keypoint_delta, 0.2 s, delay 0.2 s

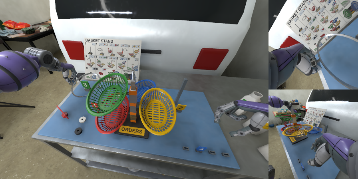R 311 326 163, -45 87 -21, -43 -1 90, 36, tips 15 22 124, 24 72 125, 6 72 125, -10 40 66. L -388 384 493, -18 98 2, -16 -1 -99, 22, tips 15 -29 124, 24 -66 125, 7 -66 125, -10 -42 56. Base. Head -6 44. Camera 1277, 0 69 72, 100 0 0

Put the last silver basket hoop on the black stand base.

R500500500t500500500m500500500r500500500 L513446497515500502507502473t502477492i499511497m499512495r500500500 B500500500 E499500
